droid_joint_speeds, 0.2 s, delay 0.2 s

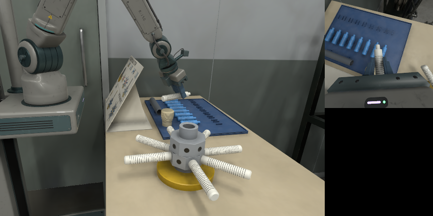R joints 43 31 39 123 -6 5 -31, 571 -33 153, 48 21 -85, 39 -92 -1, 22. Torso joints 609. Base. Camera 274 -850 391, 25 91 -33, 97 -25 4

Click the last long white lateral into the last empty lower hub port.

[1.19, 0.24, 0.60, 0.11, -0.02, 0.40, -0.93, 1.00, -0.002, 0.000, 0.000, 0.00]
